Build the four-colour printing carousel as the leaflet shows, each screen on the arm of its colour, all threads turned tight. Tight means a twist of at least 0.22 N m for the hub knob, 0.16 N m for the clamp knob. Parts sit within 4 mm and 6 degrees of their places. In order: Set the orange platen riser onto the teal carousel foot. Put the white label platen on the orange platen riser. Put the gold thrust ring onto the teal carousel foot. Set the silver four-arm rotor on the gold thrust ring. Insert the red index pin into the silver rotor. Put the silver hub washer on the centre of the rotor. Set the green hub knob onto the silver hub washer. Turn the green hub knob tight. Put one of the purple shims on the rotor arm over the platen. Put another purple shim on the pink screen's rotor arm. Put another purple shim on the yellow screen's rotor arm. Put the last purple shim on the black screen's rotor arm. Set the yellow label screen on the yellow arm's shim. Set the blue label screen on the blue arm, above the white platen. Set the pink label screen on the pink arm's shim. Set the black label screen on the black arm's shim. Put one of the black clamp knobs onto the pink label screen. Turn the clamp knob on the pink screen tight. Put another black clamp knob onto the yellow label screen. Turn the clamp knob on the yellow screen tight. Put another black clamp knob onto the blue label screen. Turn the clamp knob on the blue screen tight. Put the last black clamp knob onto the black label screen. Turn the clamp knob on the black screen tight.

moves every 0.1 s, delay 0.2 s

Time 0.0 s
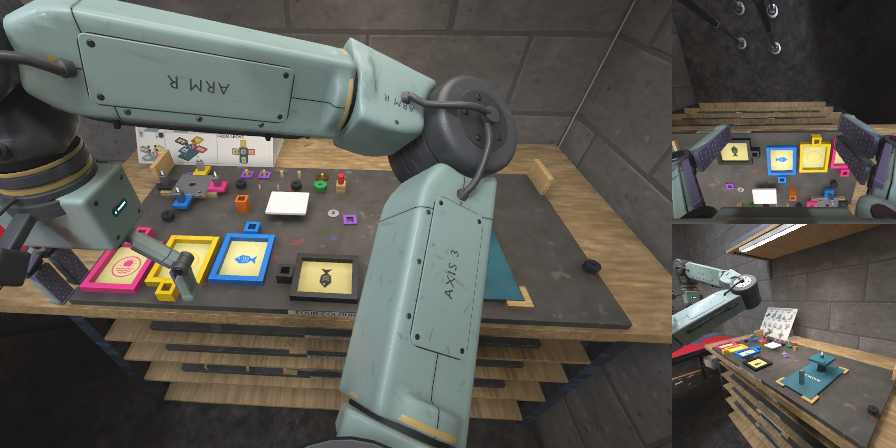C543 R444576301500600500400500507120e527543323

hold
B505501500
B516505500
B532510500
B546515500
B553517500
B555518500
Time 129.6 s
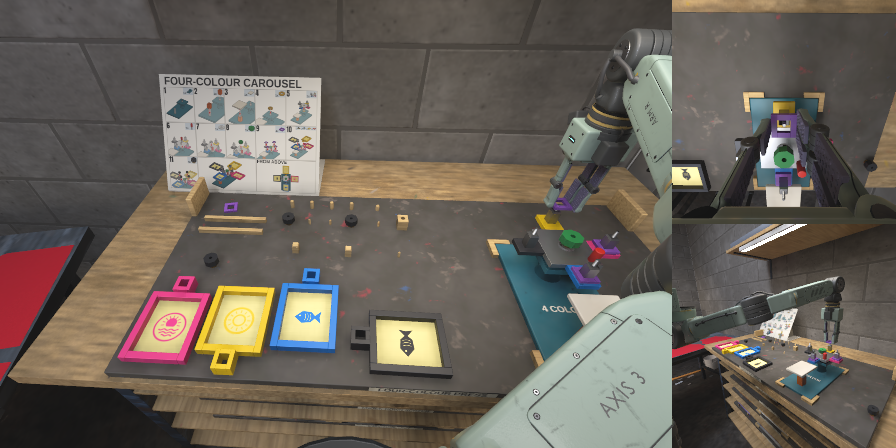C543 R607600371500600500600500495031e576559288

R500514500
R500514500
R500514500
R500512500
R500508500
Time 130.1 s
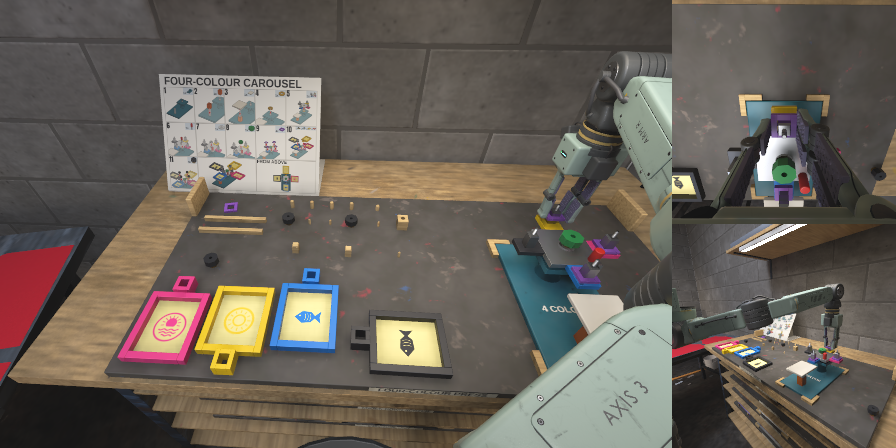C543 R607607371500600500600500495031e578562287

hold
hold
hold
R500500500500500500510
R500500500500500500509
hold
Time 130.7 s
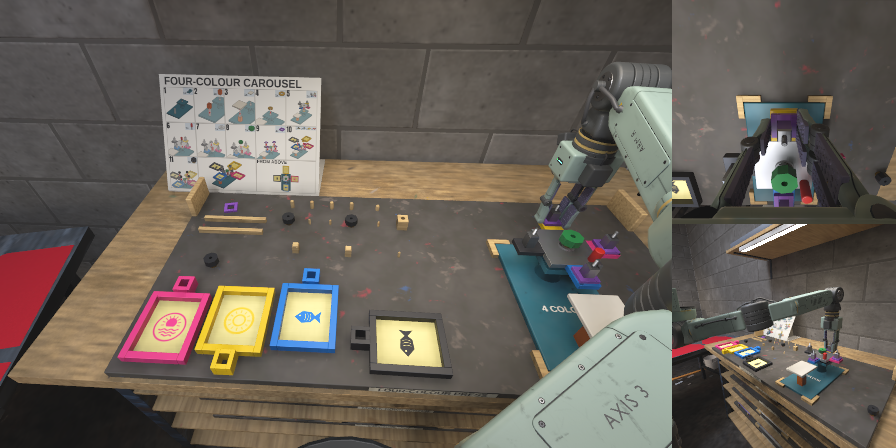C543 R607610371500600500600500495031e579564286

hold
R500498500
R500492500
R500484500
R500480500
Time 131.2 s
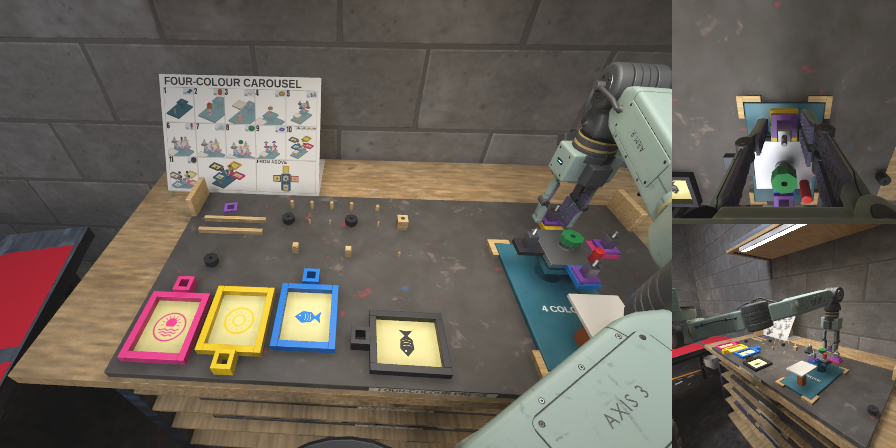C543 R607609371500600500600500495040e579564286

R500478500
R497477501
R490476502
R473478505500499500500
R458482509500498500500
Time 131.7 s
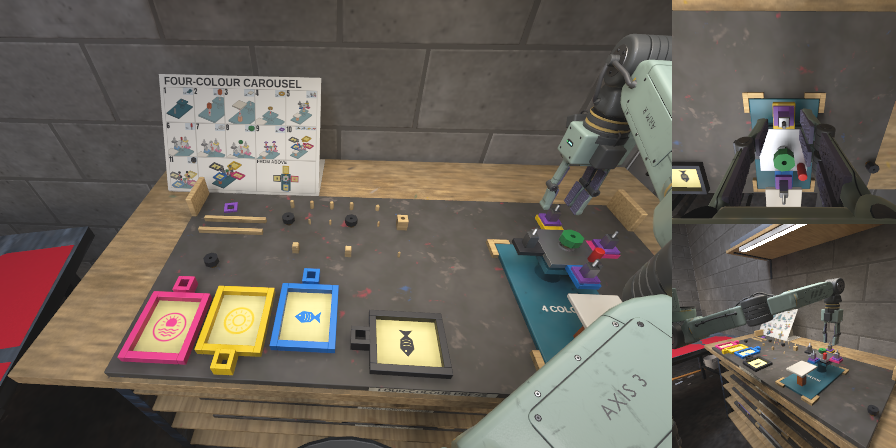C543 R607599371500600500600500495040e576559288

R448493511
R446503512500498500500
R444508512500498500500
R444508512500498501500
R446508511500498501500
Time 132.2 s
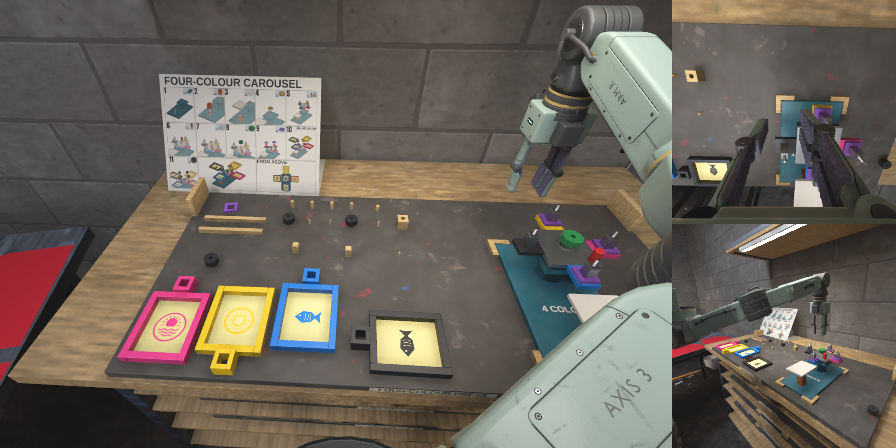C543 R586593375501600500600499497040e575555288

R445509511500498501500
R445509511500498500500
R444509512500498501503e489507520
R445509512500498501500e487506521
R446509512500498501500
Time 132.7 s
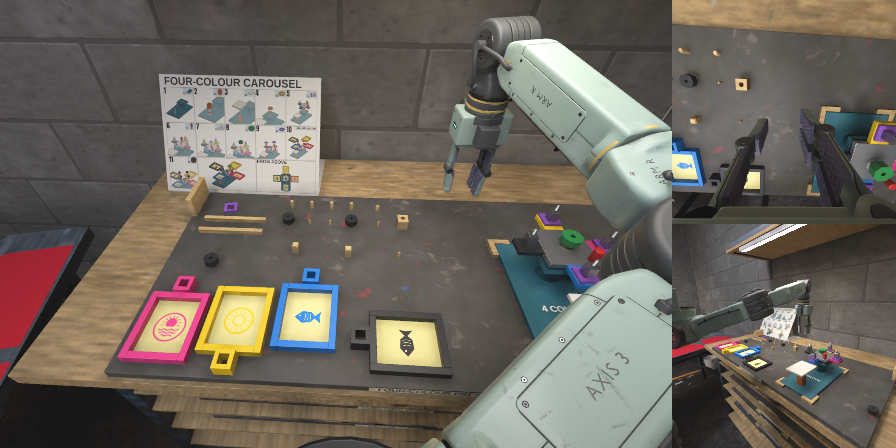C543 R558598381501600500600499501040e572555293

R446508511500498500500
R444509511500498500500
R445509512500498500500
R445509512500498501500
R445508512500498501500
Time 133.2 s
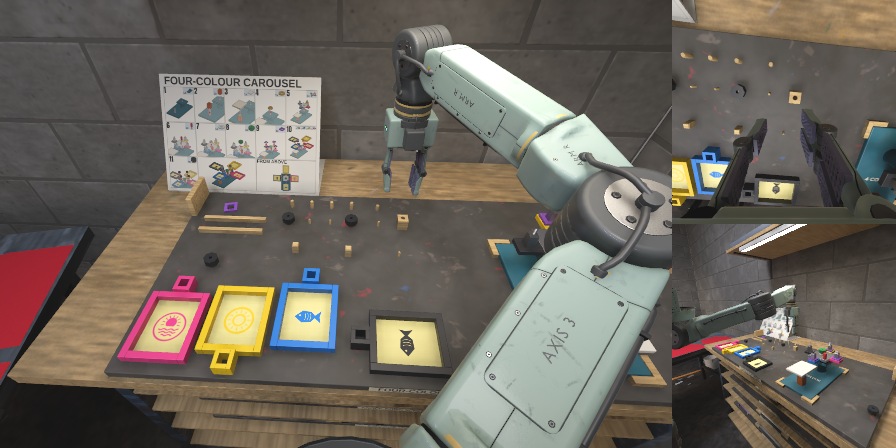C543 R530602387501600500600499504043e564557305

R446509511500498500500
R445508512500498500500
R444509512500498500500
R445508512501498500500
R446509511501498500500
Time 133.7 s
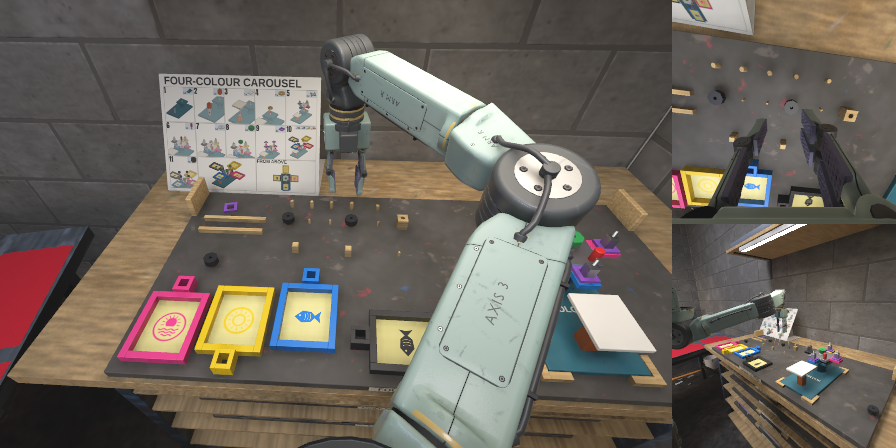C543 R501606393500600499600500508043e549558318

R446508511501498501500
R445509511500498501500
R445509512500498500500
R445509512501498500503
R445508512501498500500
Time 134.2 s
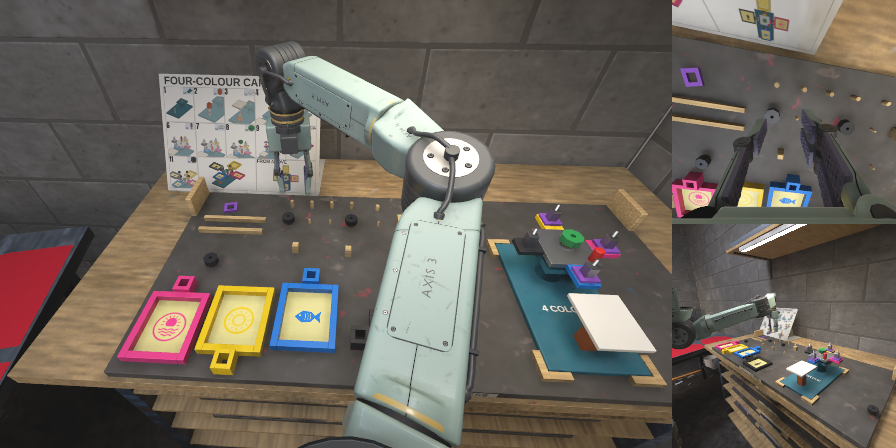C543 R473611399500600499599500511043e528561329

R445509511501498500500
R446512511501498500500
R449516511501498500500
R460521509
R474523506501499500500
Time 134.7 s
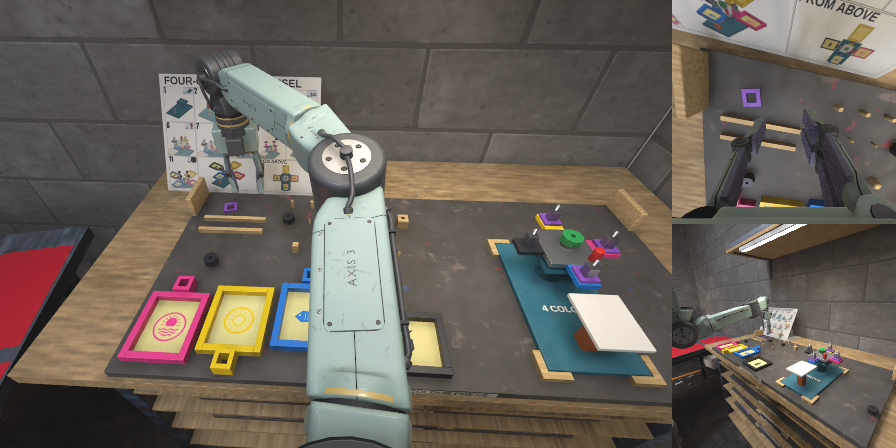C543 R445616405501600499599500515046e500565334

R489516504
hold
hold
R500499500
hold
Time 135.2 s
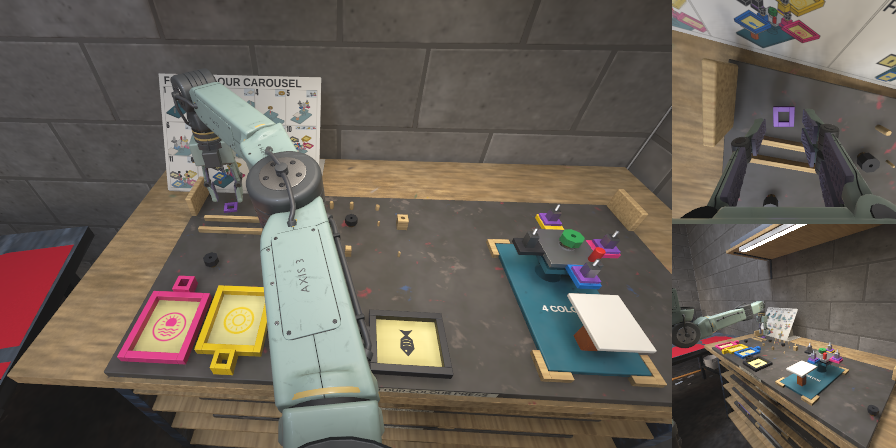C543 R433624407501600500599499516046e484570333

hold
R500511500
R500520500
R500522500
R501515501
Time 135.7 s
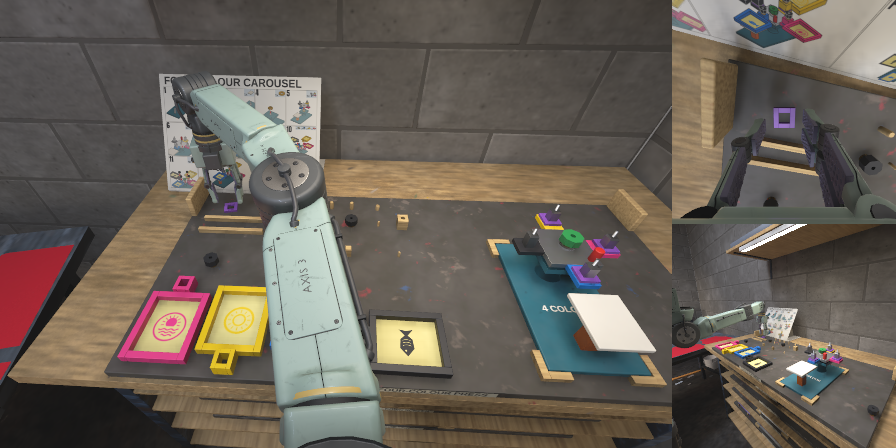C543 R432627407500600500599500516046e484571334

R501508500
hold
R500500500
R499500500500500500460
R499500500500500500460
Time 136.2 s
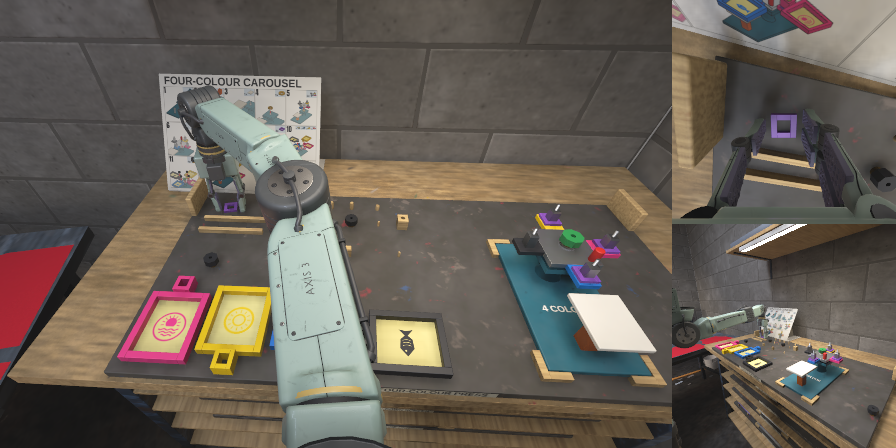C543 R433632407500600500599500516046e486574334

R500500500500500500460
R501500500500500500460
R500500500500500500466
R500500500
hold
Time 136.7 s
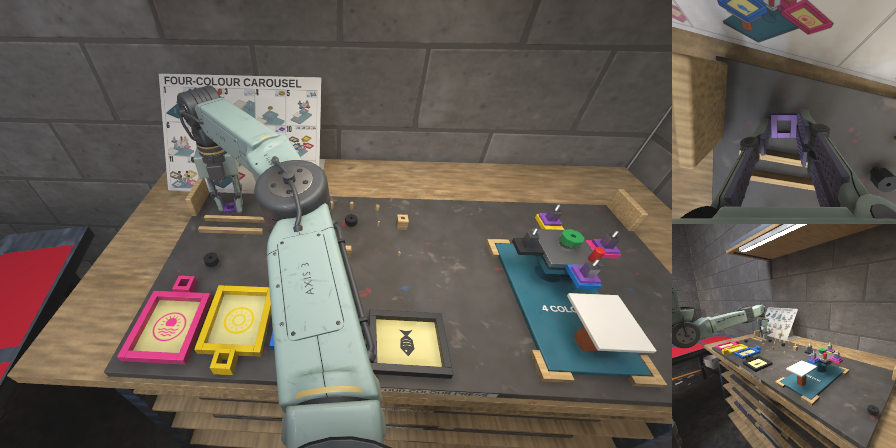C543 R433632407500600500599500516031e486574334

hold
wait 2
R500491500
R501481499
R510470497
R521468493500501500500
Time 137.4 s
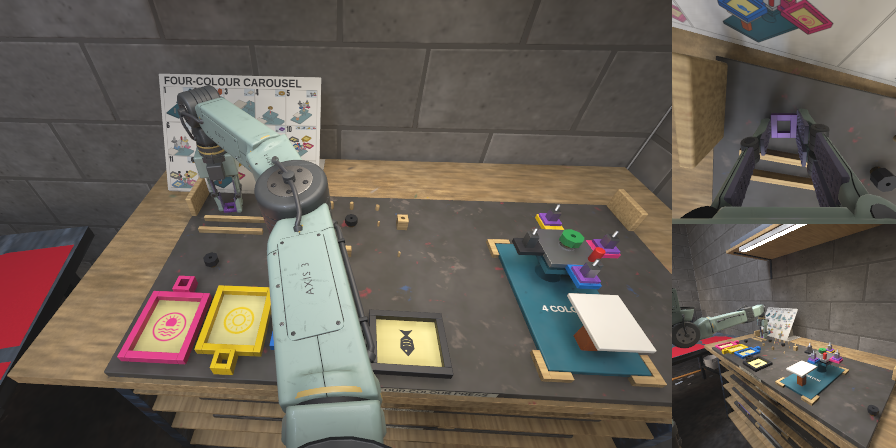C543 R433631407500600500599500516031e486573334

R536475488499502501500
R548483483499502501500
R554489482499502500500
R554490482499502500500
R555490481499502500500
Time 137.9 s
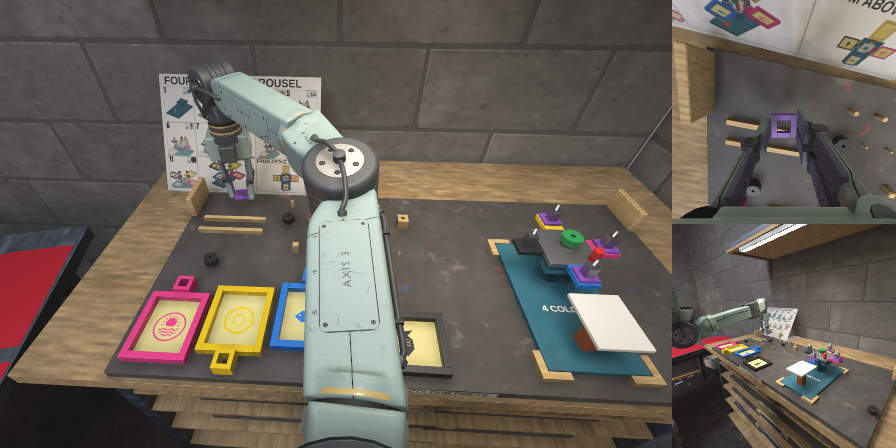C543 R446618403500600501599500514031e505565334

R556489481499502500500
R554489481499503500500e550496481
R556489481
R556490481499502500500
R554489482499502500500
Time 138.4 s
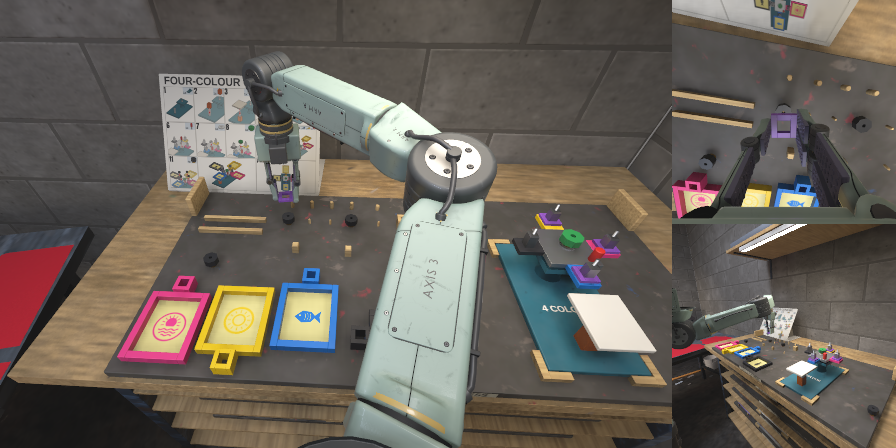C543 R474612393500600501599500510031e534560326

R555490482499502500500
R555489482499502500500
R555490481499502500500
R554489481499503500500
R555489482
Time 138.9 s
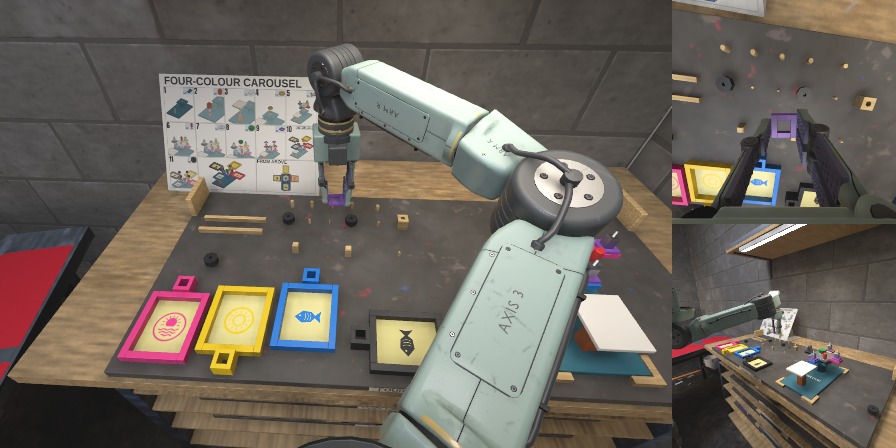C543 R502607384500600501600500507031e556558312

R554489482499502499500
R554489482500502499500
R554489481500502500500
R554490481499502500500
R554490482499503500500
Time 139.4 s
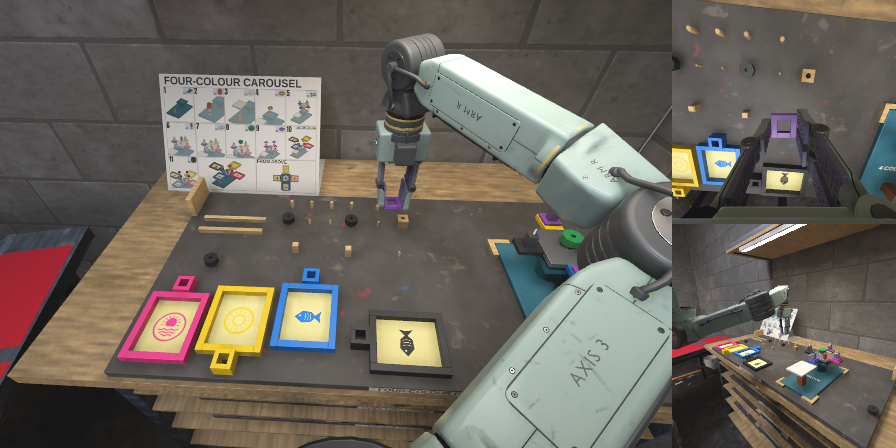C543 R530601374500600500600500503031e571556295

R555489482
R554489482500502500500
R554489482500502499500
R555490482500503499500
R553492481
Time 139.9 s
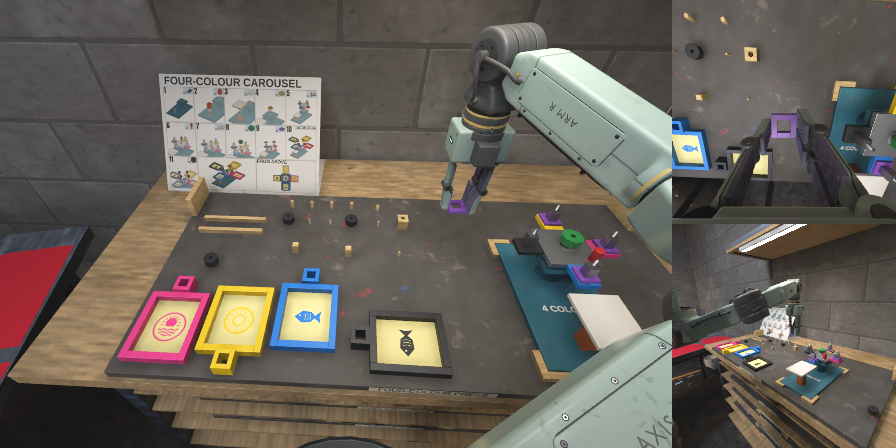C543 R558596365499600500600501499031e580555279

R553496481500502500500
R545504485500502500500
R533511489
R517510495
hold
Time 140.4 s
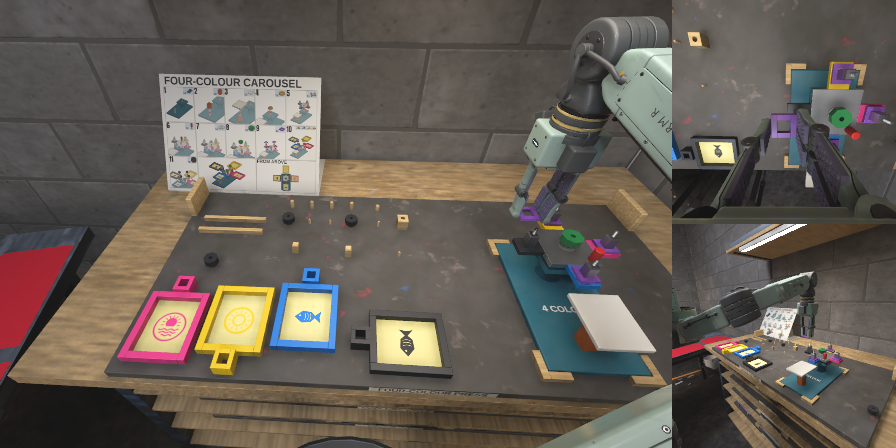C543 R584593355499600500600501495031e584556268

hold
R499500500
R499501500
R500505500
R500509500
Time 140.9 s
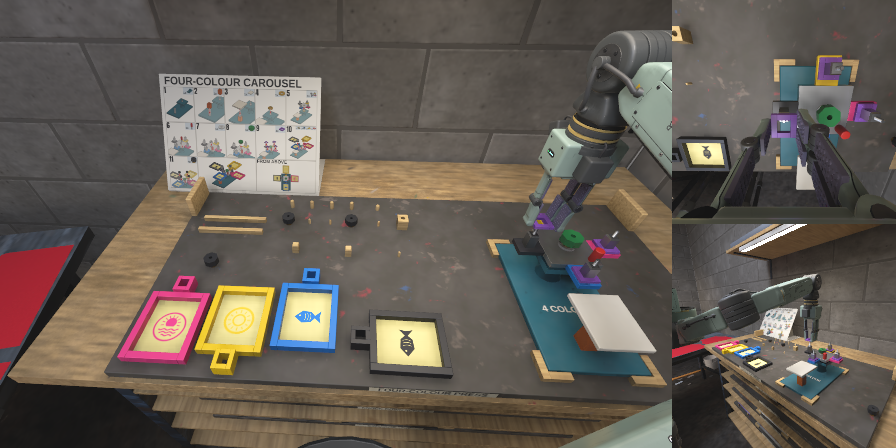C543 R589596354500600500600500495031e584557266

R500512500
R500513500e503510500
R500513500
R499513500
R500514500
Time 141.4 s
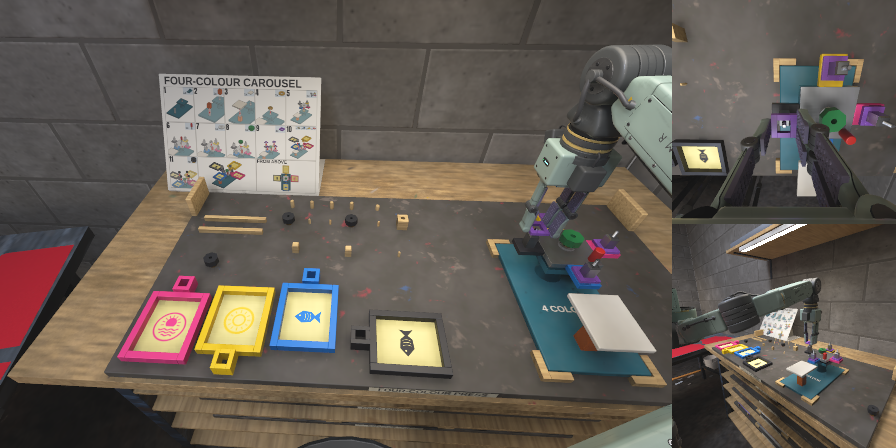C543 R589600354500600500600500495031e585560266

R500515500
R500514500
R500512500
R500508500
hold
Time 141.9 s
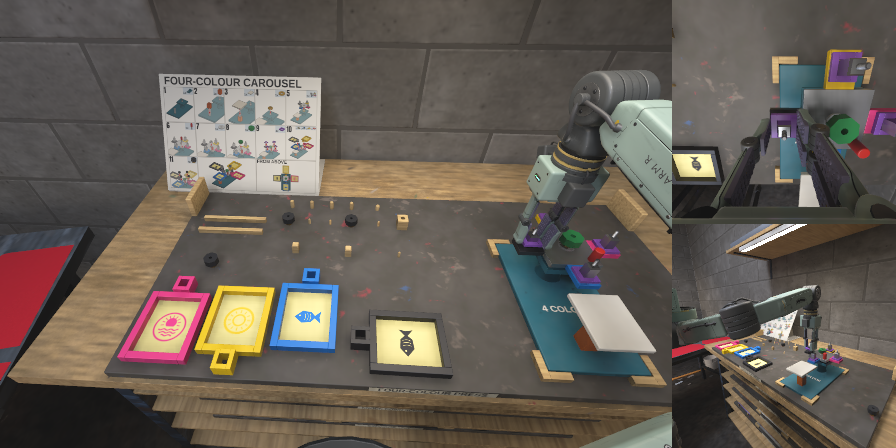C543 R589607354500600500600500495031e586564265

hold
hold
R500500500500500500510
R500500500500500500509
hold
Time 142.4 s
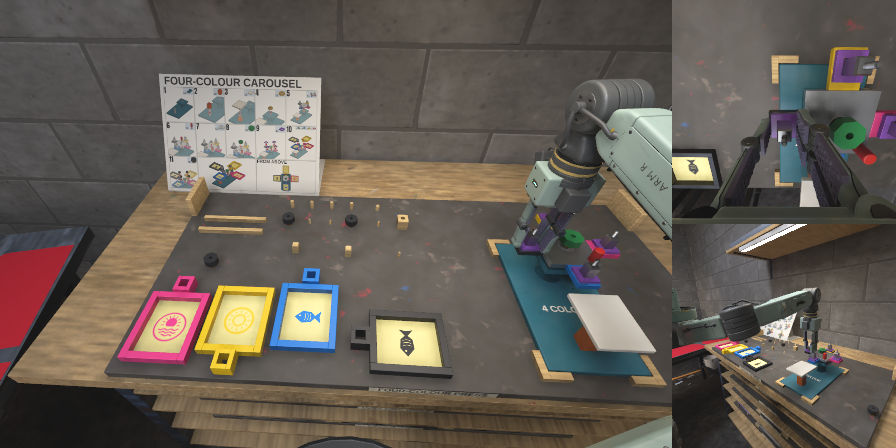C543 R589609354500600500600500495031e587565265

hold
R500496500
R500489500
R500484500
R500482500
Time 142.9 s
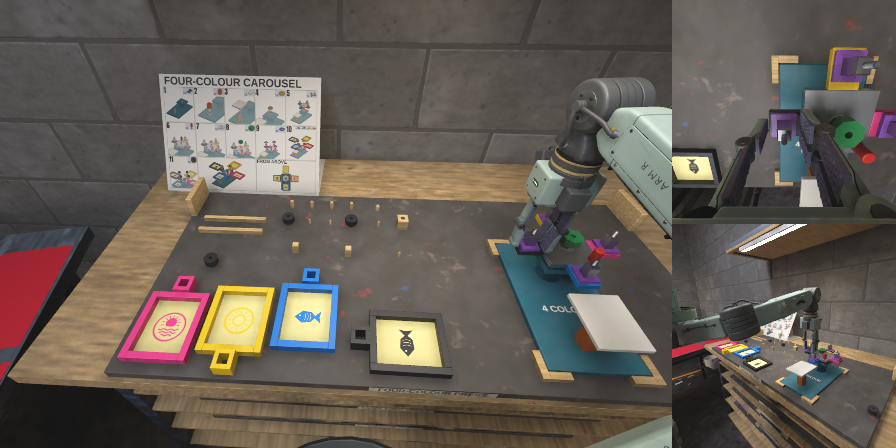C543 R589608354500600500600500495040e587564265

R500481500
R500481500
R500481500
R499481500
R500484501
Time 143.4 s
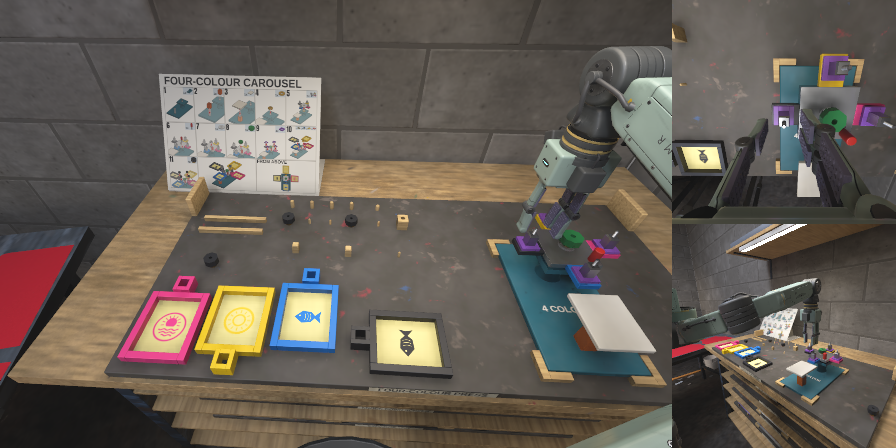C543 R589599354500600500600500495040e585560266

R500491500
R500498500
hold
hold
hold
B500499500
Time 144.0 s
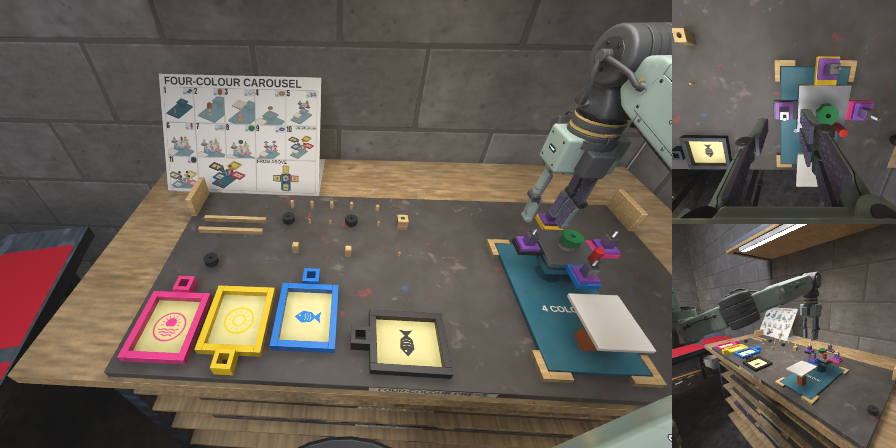C543 R589594354500600500600500495040e584557267

B500494500
B500485500
B501477500
B501475500
B500480500
B500489500
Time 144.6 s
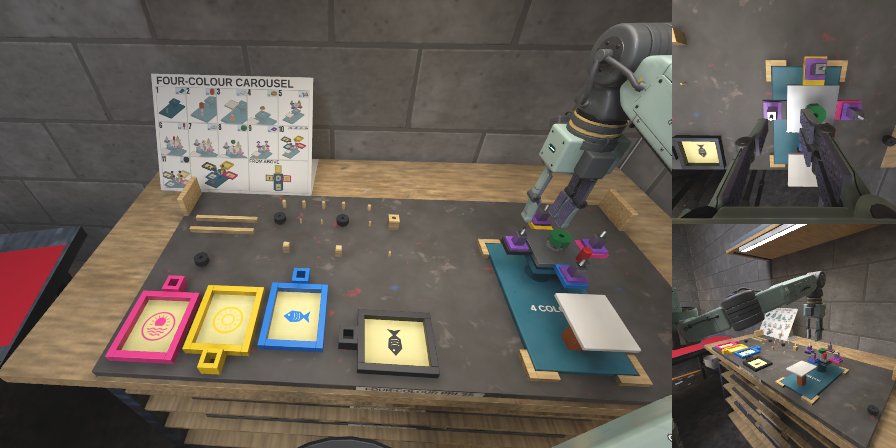C543 R588594354500600500600500495040e583557267

hold
hold
hold
hold
hold
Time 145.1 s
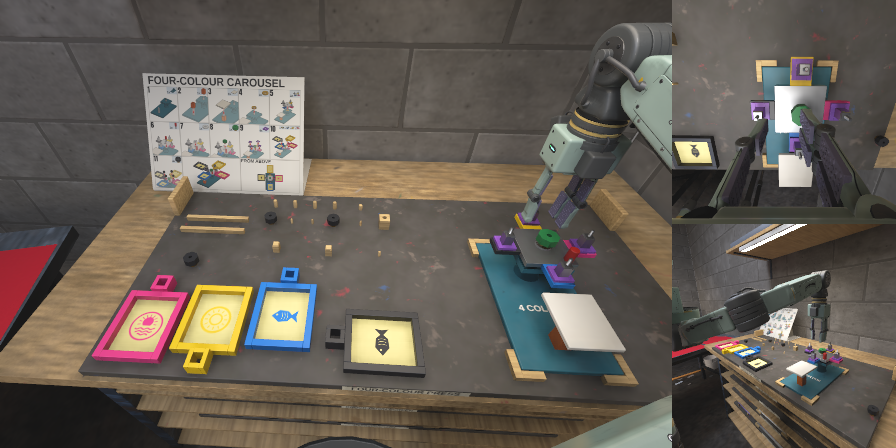C543 R589594354500600500600500495040e584557267

hold
R485497495
R469494489
R455493485
R448496483
R445501482
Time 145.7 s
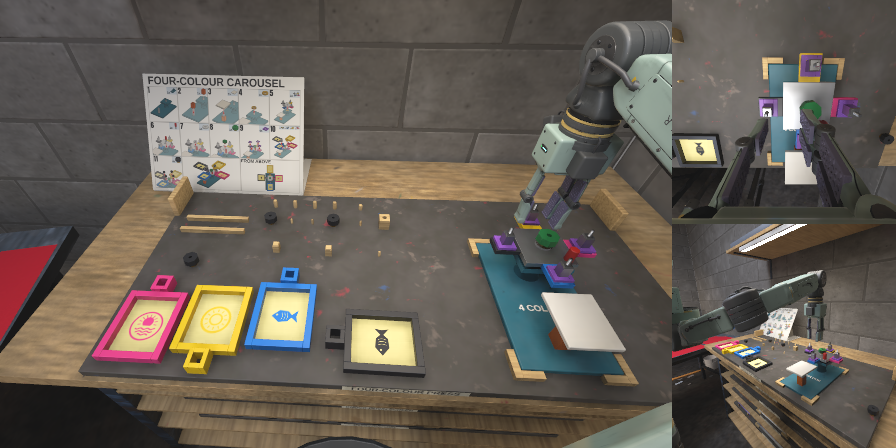C543 R583593352500600500600500495040e584556265

R444505481
R445509482
R446510482
R446511482
R445511482
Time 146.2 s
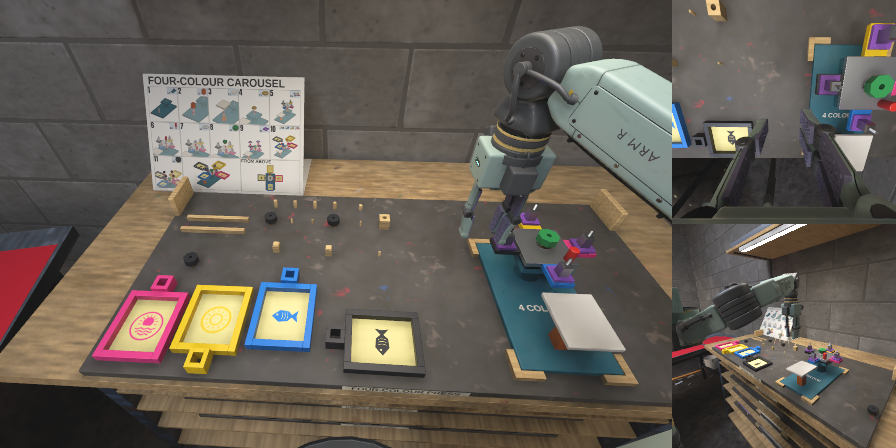C543 R555594343501600500600499495040e585553260

R445511482
R444512482
R445512482
R445512482500500501503
R445511482e490495527
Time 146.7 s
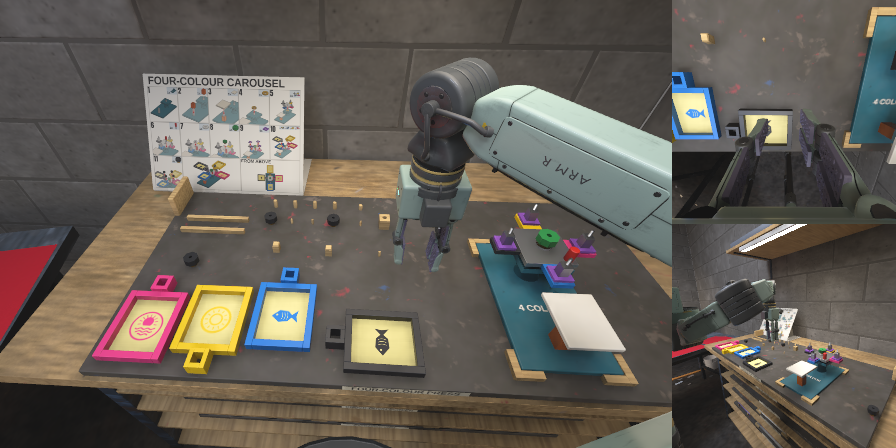C543 R528599334501600500600499495040e583551263

R445511482e490507537
R445511482e487507541
R445512482e481500542
R446511482e477504547
R446511483e472505549
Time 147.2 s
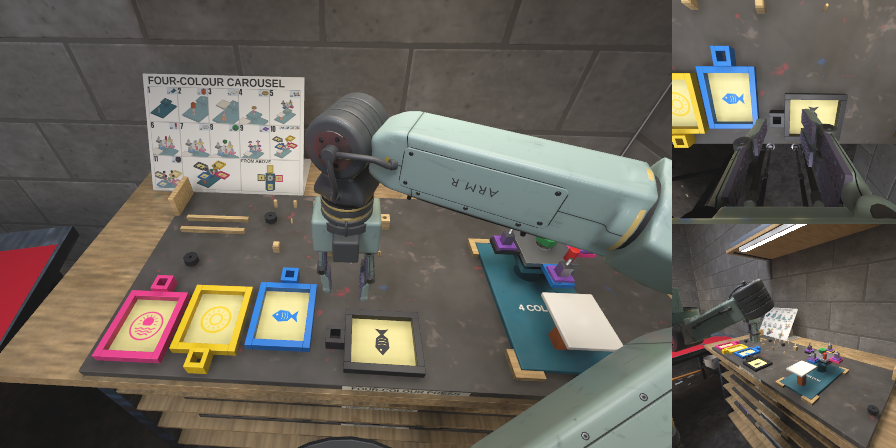C543 R500605325501600500600499495043e577549279

R446512483e466506550
R446511482e460505550
R445511482e455504548
R447512483e450511547
R448515482e447510542
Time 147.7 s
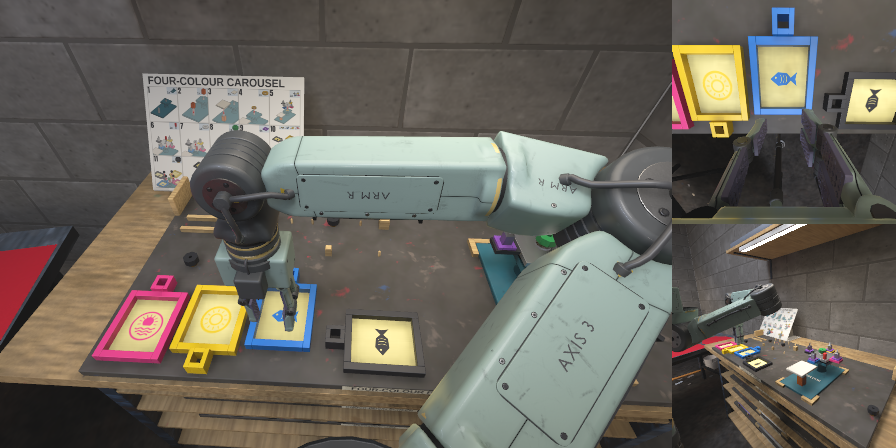C543 R472611315501600500600499495043e561551304

R449518483
R461522488
R474524491
R487517496
hold
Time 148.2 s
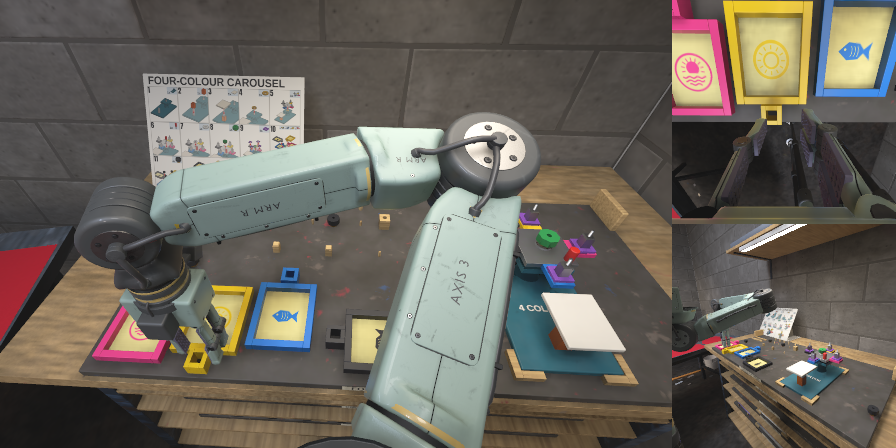C543 R447620307501600500600499495043e535553324

hold
hold
hold
hold
hold
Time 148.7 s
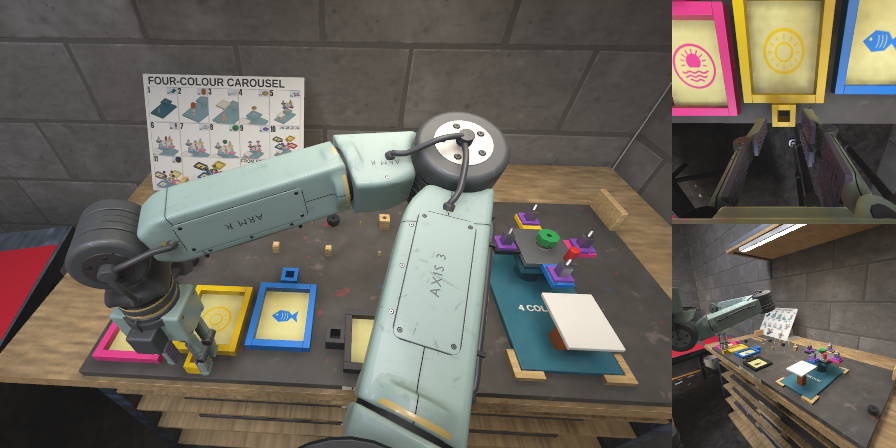C543 R443624306500600500600500495043e531554325

R500500501
hold
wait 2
R500508500
R499516500
R499517500
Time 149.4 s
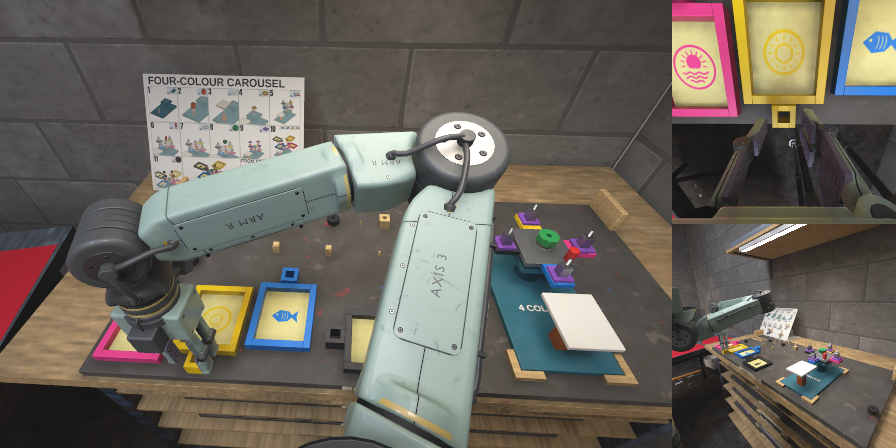C543 R443624306500600500600500495043e531554325

R500512500
R501506500
hold
hold
R500500500500500500460
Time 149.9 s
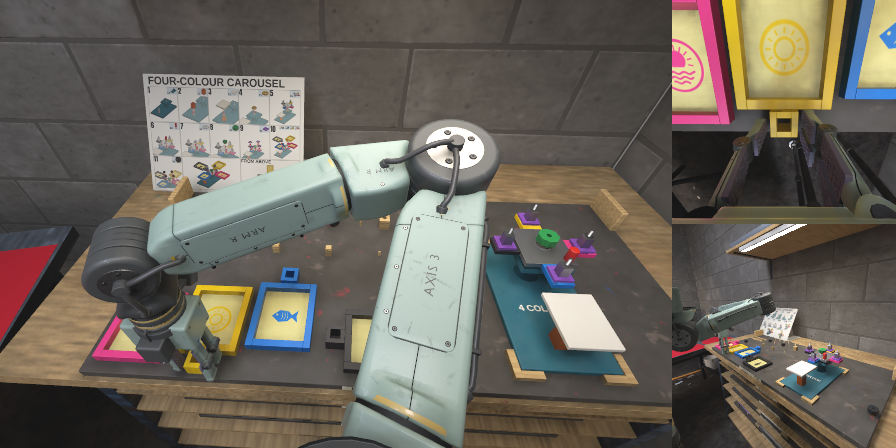C543 R443630306500600500600500495043e530556327

R500500500500500500460
R500500500500500500460
R500500500500500500461
hold
hold
hold
